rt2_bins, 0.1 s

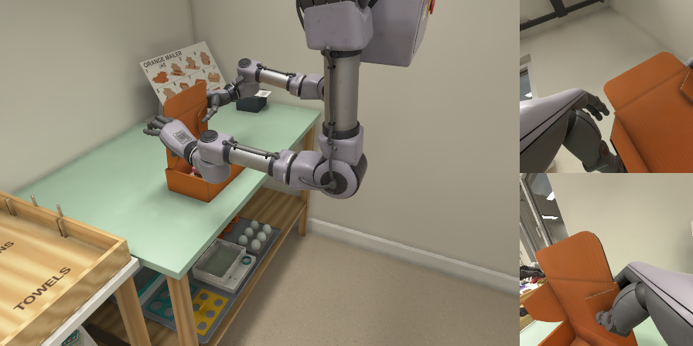R 551 -87 916, -3 83 -56, 96 18 22, 4, tips 14 30 124, 21 51 124, 5 48 125, -11 47 121, -28 48 110. L 520 119 942, 82 -26 -50, -50 10 -86, 76, tips 16 -1 125, 25 -91 125, 5 -92 125, -15 -92 122, -37 -90 109. Base. Camera -143 859 1430, 38 -76 -53, -90 -44 -1

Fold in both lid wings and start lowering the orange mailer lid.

0 128 128 128 128 128 128 255 128 128 128 128 128 128 128 128 128 128 128 128 128 128 128 130 127 129 124 136 126 54 129 128 127 128 128 128 128 128 128 128 128 128 128 128 128 128 128 128
